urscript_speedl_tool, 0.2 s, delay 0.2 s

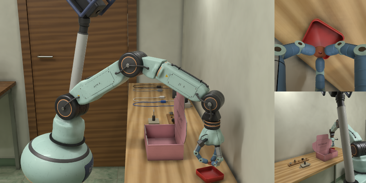R 287 621 1179, 2 100 -3, -38 3 93, 20, tips 0 -19 132, 15 9 132, -16 9 132. Base. Camera 681, 0 27 96, 100 0 0

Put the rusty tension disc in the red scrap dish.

speedl(in_tool([0.002, 0.004, 0.061, 0.00, 0.00, 0.00]), a=5)
rq_move(245)
set_thumb([0.000, 0.000, 0.000])
set_index([0.000, 0.000, 0.000])
set_middle([0.000, 0.000, 0.000])
set_base([0.000, 0.000, 0.00])
